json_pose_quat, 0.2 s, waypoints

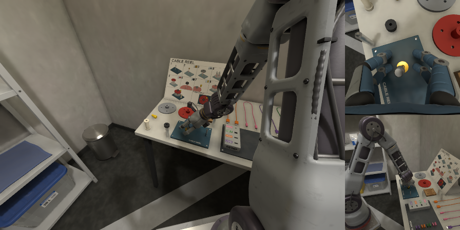R 791 18 39, 41 40 -82, 69 -73 -1, 43, tips 18 -29 147, 18 30 146, -18 31 147, -18 -31 146. Base. Head -10 39. Camera 322 175 514, 77 -14 -63, -17 -98 0
{"arm": {"position": [0.791, 0.018, 0.039], "rotation": [0.117, -0.887, -0.351, -0.277], "gripper": 0.043, "thumb": [0.018, -0.029, 0.147], "index": [0.018, 0.030, 0.146], "middle": [-0.018, 0.031, 0.147], "ring": [-0.018, -0.031, 0.146]}, "base": [0.000, 0.000, 0.000], "head": [-0.174, 0.677]}

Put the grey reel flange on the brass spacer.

{"arm": {"position": [0.793, 0.018, 0.058], "gripper": 0.044, "thumb": [0.018, -0.030, 0.147], "index": [0.018, 0.030, 0.147], "middle": [-0.018, 0.030, 0.146], "ring": [-0.018, -0.030, 0.146]}}
